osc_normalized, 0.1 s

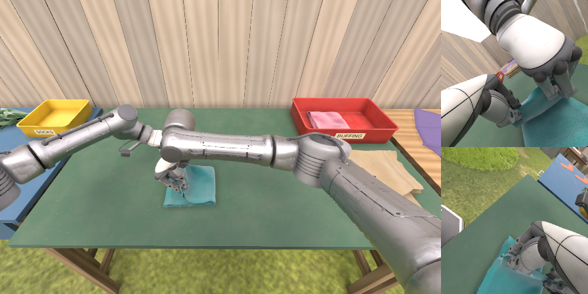R 543 132 88, 1 -37 -93, -3 93 -37, 0, tips 17 40 135, 26 55 136, 7 58 135, -12 53 132. L 654 137 91, 1 -36 -93, -3 93 -36, 2, tips 17 -41 135, 25 -57 137, 8 -59 139, -12 -52 131. Base. Head 0 43. Camera 140 2 645, 73 0 -68, 0 -100 0

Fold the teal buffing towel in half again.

[0.000, 0.055, -0.057, -0.035, -0.004, 0.000, 1.00, 0.006, -0.002, -0.003, 0.000, 0.000, 0.000, 0.000, 0.000, 0.000, 0.000, 0.000, 0.000, -0.006, 0.054, -0.059, -0.035, -0.001, 0.002, 1.00, 0.000, 0.000, 0.000, 0.000, 0.000, 0.000, 0.000, 0.000, 0.000, 0.000, 0.000, 0.000, 0.000, 0.000, 0.000, 0.000, 0.000]
